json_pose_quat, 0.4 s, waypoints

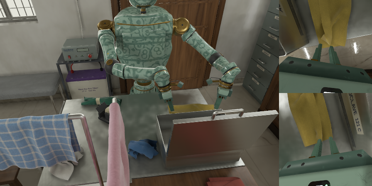R 521 134 67, 15 31 -94, 99 -6 13, 24. L 520 387 67, 13 -18 -98, -91 38 -19, 24. Base. Camera 1332 -43 769, -81 0 -59, 2 100 -3
{"right": {"position": [0.521, 0.134, 0.067], "rotation": [0.061, -0.711, -0.682, -0.161], "gripper": 0.024}, "left": {"position": [0.520, 0.387, 0.067], "rotation": [0.006, -0.546, 0.831, -0.110], "gripper": 0.024}, "base": [0.000, 0.000, 0.000]}

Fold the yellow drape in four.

{"right": {"position": [0.508, 0.116, 0.120], "rotation": [0.058, -0.737, -0.648, -0.181]}, "left": {"position": [0.509, 0.397, 0.100], "rotation": [-0.048, -0.673, 0.723, -0.149], "gripper": 0.028}}
